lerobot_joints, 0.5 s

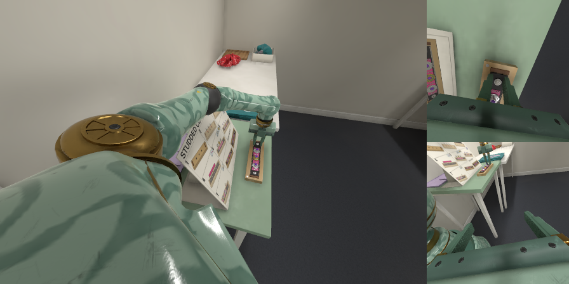R joints -39 42 10 128 -93 52 -95, 276 -215 70, 42 81 -42, 89 -45 3, 110. L joints 80 45 -94 54 114 -83 -103, 568 428 34, 0 0 -100, 70 -71 0, 22. Torso joints 331. Base. Head 60 45. Camera 109 71 570, 35 62 -70, 87 -50 0
{"right_j1.pos": -39.3, "right_j2.pos": 41.7, "right_j3.pos": 10.5, "right_j4.pos": 128.3, "right_j5.pos": -92.8, "right_j6.pos": 52.1, "right_j7.pos": -94.5, "right_grip.pos": 100, "left_j1.pos": 80.5, "left_j2.pos": 45.1, "left_j3.pos": -93.9, "left_j4.pos": 53.5, "left_j5.pos": 113.9, "left_j6.pos": -83.1, "left_j7.pos": -102.8, "left_grip.pos": 20, "t1.pos": 331.1, "forward.pos": 0.0, "left.pos": 0.0, "turn_left.pos": 0.0, "pan.pos": 60.1, "tilt.pos": 44.6}

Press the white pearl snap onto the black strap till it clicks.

{"right_j1.pos": -39.3, "right_j2.pos": 41.7, "right_j3.pos": 10.5, "right_j4.pos": 128.3, "right_j5.pos": -92.8, "right_j6.pos": 52.1, "right_j7.pos": -94.5, "right_grip.pos": 100, "left_j1.pos": 87.6, "left_j2.pos": 57.5, "left_j3.pos": -93.9, "left_j4.pos": 78.5, "left_j5.pos": 105.8, "left_j6.pos": -84.2, "left_j7.pos": -88.2, "left_grip.pos": 59, "t1.pos": 331.1, "forward.pos": 0.0, "left.pos": 0.0, "turn_left.pos": 0.0, "pan.pos": 60.0, "tilt.pos": 44.6}
